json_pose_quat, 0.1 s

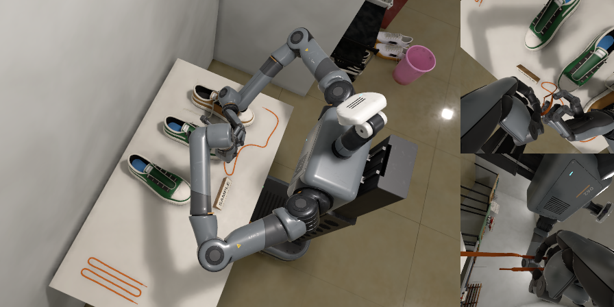R 392 32 212, 12 99 -7, -85 14 50, 4, tips 18 32 108, 25 60 109, 6 44 75, -13 40 67. L 373 39 275, -27 -74 -62, -3 -64 77, 0, tips 18 -39 108, 24 -50 110, 6 -45 63, -14 -43 56. Base. Camera 324 526 1452, 3 -35 -93, -92 -38 11
{"right": {"position": [0.392, 0.032, 0.212], "rotation": [0.375, -0.325, 0.656, 0.569], "gripper": 0.004, "thumb": [0.018, 0.032, 0.108], "index": [0.025, 0.060, 0.109], "middle": [0.006, 0.044, 0.075], "ring": [-0.013, 0.040, 0.067]}, "left": {"position": [0.373, 0.039, 0.275], "rotation": [0.418, 0.898, -0.068, -0.117], "gripper": 0.000, "thumb": [0.018, -0.039, 0.108], "index": [0.024, -0.050, 0.110], "middle": [0.006, -0.045, 0.063], "ring": [-0.014, -0.043, 0.056]}, "base": [0.000, 0.000, 0.000]}

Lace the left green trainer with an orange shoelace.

{"right": {"rotation": [0.375, -0.325, 0.655, 0.570], "gripper": 0.000, "thumb": [0.018, 0.037, 0.108], "index": [0.025, 0.055, 0.109]}, "left": {"thumb": [0.019, -0.046, 0.105], "index": [0.024, -0.042, 0.105], "middle": [0.006, -0.045, 0.064], "ring": [-0.013, -0.043, 0.056]}}
